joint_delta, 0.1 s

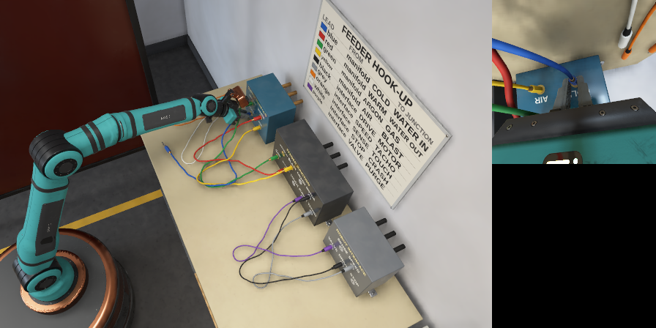R joints -2 24 87 -33 21 41, 1043 -16 59, 76 -18 -63, 23 97 0, 13. Camera 374 -826 1352, 34 40 -85, 79 -62 3

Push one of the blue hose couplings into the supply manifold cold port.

R502510485505501491487
